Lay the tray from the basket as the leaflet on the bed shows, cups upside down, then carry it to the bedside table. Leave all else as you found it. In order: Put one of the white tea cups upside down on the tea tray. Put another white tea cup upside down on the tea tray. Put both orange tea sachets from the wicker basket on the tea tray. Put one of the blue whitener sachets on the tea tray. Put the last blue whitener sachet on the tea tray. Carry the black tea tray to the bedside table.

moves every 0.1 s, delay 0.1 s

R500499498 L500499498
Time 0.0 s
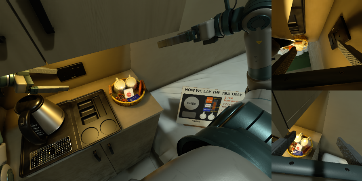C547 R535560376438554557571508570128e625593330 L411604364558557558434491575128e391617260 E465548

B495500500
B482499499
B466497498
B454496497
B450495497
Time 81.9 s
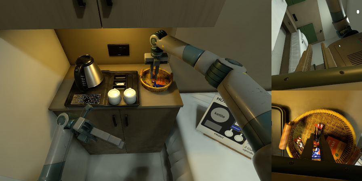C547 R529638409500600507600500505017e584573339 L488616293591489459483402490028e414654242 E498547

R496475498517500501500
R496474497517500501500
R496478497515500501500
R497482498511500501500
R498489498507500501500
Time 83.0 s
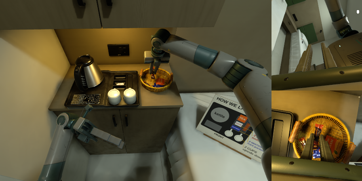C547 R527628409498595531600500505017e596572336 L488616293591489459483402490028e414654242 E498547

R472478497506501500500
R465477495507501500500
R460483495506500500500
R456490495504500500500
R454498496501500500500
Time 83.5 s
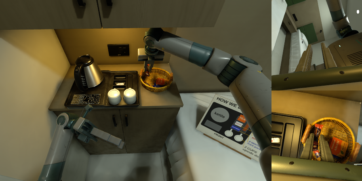C547 R517621408499593538600500504017e590570339 L488616293591489459483402490028e414654242 E498547

R453503496498500500500
R459507496495500500500
R467510497492500500500
R476514498487500500500
R480516499484500499500
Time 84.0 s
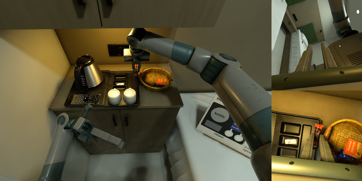C547 R499623407499594533600500504017e572570342 L489616293591489459483402490028e414654242 E498547

R482517498482500499500
R483516498482500499500
R486516497485500500500
R490516498489500500500
R495518498493500500500
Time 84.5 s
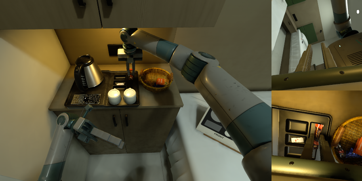C547 R493630407500599511600499504017e557569343 L489616293591489459483402490028e414654242 E498547

R498519498
R500518499
R500516499
R501510499
R501505499500500500511
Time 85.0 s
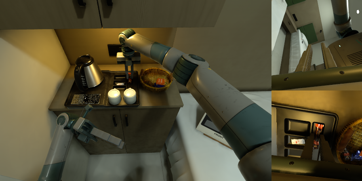C547 R491637407500600505600500504017e550571342 L489616293591489459483402490028e414654242 E498547

hold
hold
hold
R501498498
R501491498
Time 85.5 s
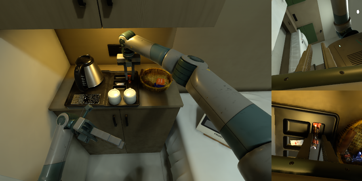C547 R491639407500600505600499504028e550572342 L489616293591489459483402490028e414654242 E498547

R501484499501500500500
R503478499502500501500
R506477499505500501500
R511479499508500501500
R515482499512500500500
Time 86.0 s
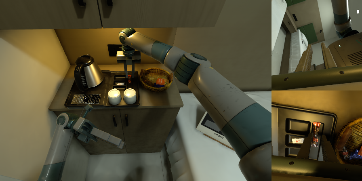C547 R492634407500600507600500504028e553570342 L489616293591489459483402490028e415654242 E498547

R520483500515500500500
R523482499518500501500
R525482498517500501500
R526483497515501501540
R532484497512502501540
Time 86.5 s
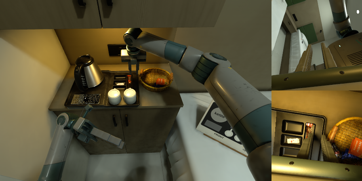C547 R499627407499596527600500504028e570570342 L488616293591489459483402490028e414654242 E498547

R539486496509503500540
R548487495504504500527
R552490494500505500500
R552496494496505500500
R548503495494505500500
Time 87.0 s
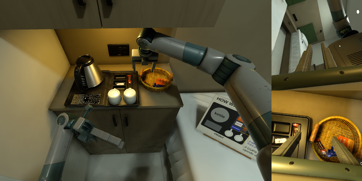C547 R514621406500592538600500500095e588569339 L488616293591489460483402490028e414654242 E498547

R544513497492505500500
R539519499491505500500
R533521500491504501500
R526519500492503501500
R516512500
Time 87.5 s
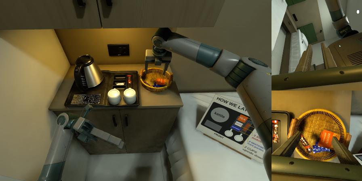C547 R532626405502596528600500493095e598571336 L488616293591489460483402490028e414654242 E498547

R508506499
hold
R501500499500501499500
hold
hold
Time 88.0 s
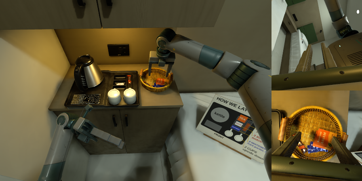C547 R536629405502597524600500491095e599572335 L488616293591489459483402490028e414654242 E498547

R500498499500500500500
R498499498499498500460
R494500498498494500460
R489501497497489500460
R484502497496484499460
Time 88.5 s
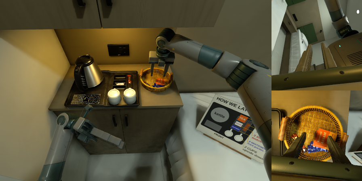C547 R534630405501597522600500496055e598572335 L488616293591489459483402490028e414654242 E498547

R480502496495480499460
R478503496494478499460
R478503495493477499483
R477504495493476499500
R479505495493477499500
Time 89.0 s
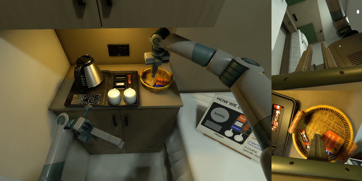C547 R526631404498599514597499525000e591571338 L488616293591489459483402490028e414654242 E498547

R479507495494477499500
R481511494494479498500
R483515494493480497500
R486518494493482497500
R490517495495485497500
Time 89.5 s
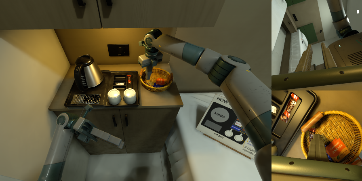C547 R519636402498600503585500552000e581571340 L488616293591489459483402490028e414654242 E498547

R493516495496489498500
R497515496
R499512497
R500507499
R501502501501502500500
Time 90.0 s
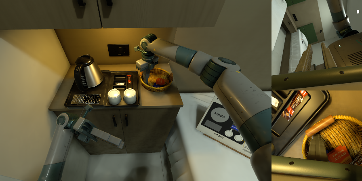C547 R517642401500600499580501560000e577573341 L488616293591489459483402490028e414654242 E498547

R502500505501506500500
R504499509500512500500
R506499513500517500500
R507499516500521500500
R507499517500522500500
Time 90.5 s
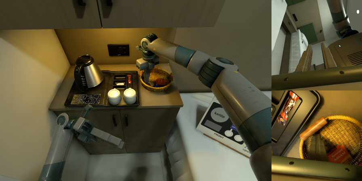C547 R518643404500600499587501549000e576573341 L488616293591489459483402490028e414654242 E498547

R506499515501520500500
R506499512501516499500
R504499508501511499500
hold
R501495501500503500500
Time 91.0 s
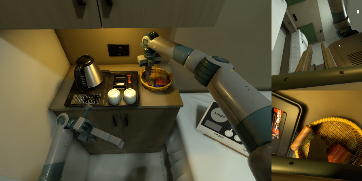C547 R520643410500600500596500528000e572572342 L488616293591489459483402490028e414654242 E498547

R501488499
R502483497500500500540
R503481495500500500540
R505484492500500500527
R506486489500499500500
